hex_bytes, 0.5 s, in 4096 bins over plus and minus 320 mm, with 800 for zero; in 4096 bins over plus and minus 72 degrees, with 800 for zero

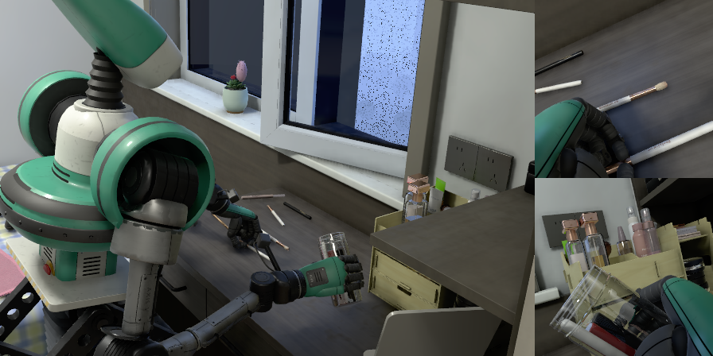R 192 686 1227, 52 39 76, 81 -51 -29, 28, tips 16 20 123, 21 68 124, 5 59 124, -12 64 120, -27 77 108. L -25 785 1493, 17 97 -18, -74 1 -67, 0, tips 17 -35 106, 19 -53 108, 7 -43 74, -10 -40 66, -22 -39 59. Base. Camera 781, 1 37 93, 100 -3 0

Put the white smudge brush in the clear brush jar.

800800800800800800DDC8008008008008008008008008008008008008008008008378007847FE7E980EFFF8037F07F880180E7F98017FF7E18018027E48078007EF800800800
